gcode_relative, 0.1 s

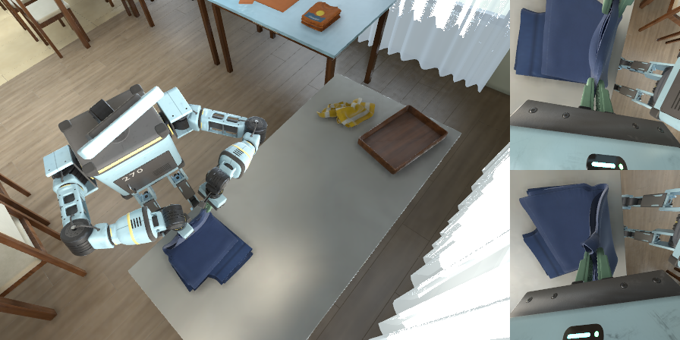R 427 12 226, -21 -4 -98, -95 -22 21, 10. L 400 138 226, -11 -42 -90, -95 -22 21, 6. Base. Camera 1052 105 1404, -49 21 -84, 55 83 -11

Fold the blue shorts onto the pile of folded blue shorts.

T1 G91 G1 X7.6 Y1.5 Z-7.5 A0.0 B0.0 C0.0 S6.5
T2 G91 G1 X8.3 Y2.3 Z-6.9 A0.0 B0.0 C0.0 S4.4
